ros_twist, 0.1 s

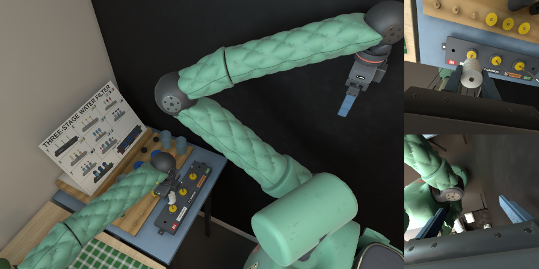R 103 -364 1523, 0 0 -100, 0 -100 0, 110. L 539 -80 1037, 0 0 -100, 6 -100 0, 37. Base. Camera 133 316 2059, 34 -54 -77, -86 -51 -2

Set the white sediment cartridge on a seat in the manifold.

right_twist: {linear: {x: 0.000, y: 0.000, z: 0.000}, angular: {x: 0.00, y: 0.00, z: 0.00}}
right_gripper: {position: 0.110}
left_twist: {linear: {x: 0.003, y: -0.003, z: -0.163}, angular: {x: 0.00, y: 0.00, z: 0.00}}
left_gripper: {position: 0.034}
cmd_vel: {linear: {x: 0.000, y: 0.000}, angular: {z: 0.00}}
